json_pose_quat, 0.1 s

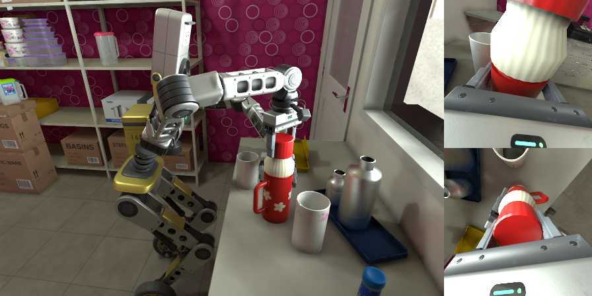R 437 -301 984, 0 0 -100, -78 -62 0, 70. L 436 -311 876, -12 -98 -15, -99 12 0, 88. Base. Camera 296 -1010 1340, -4 90 -44, 100 3 -2
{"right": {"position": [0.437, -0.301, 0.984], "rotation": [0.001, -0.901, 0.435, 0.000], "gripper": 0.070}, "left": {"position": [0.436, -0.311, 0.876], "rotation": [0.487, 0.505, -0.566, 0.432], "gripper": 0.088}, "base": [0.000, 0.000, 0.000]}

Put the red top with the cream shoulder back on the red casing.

{"right": {"position": [0.437, -0.302, 0.979], "rotation": [-0.001, -0.764, 0.645, 0.000], "gripper": 0.061}, "left": {"position": [0.436, -0.310, 0.875], "rotation": [0.486, 0.507, -0.567, 0.431], "gripper": 0.078}}
